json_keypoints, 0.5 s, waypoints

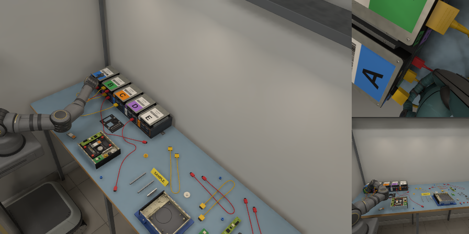R 621 195 85, 33 94 -5, 1 -6 -100, 0, tips 15 33 91, 16 45 92, 5 38 53. Base. Camera -26 -1078 1203, 54 45 -72, 71 -70 10
{"arm": {"points": [582.2, 81.6, 91.0, 621.2, 195.5, 94.7, 621.5, 194.3, 74.7], "thumb": [14.8, 33.5, 90.6], "index": [15.7, 44.7, 92.0], "middle": [5.4, 38.1, 52.8]}, "base": [0.0, 0.0, 0.000]}

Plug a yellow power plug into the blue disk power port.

{"arm": {"points": [582.4, 81.8, 91.0, 621.3, 195.7, 94.7, 621.6, 194.5, 74.7], "thumb": [16.6, 45.8, 83.1], "index": [17.9, 33.3, 84.4], "middle": [5.4, 38.2, 52.8]}, "base": [0.1, 0.0, 0.000]}
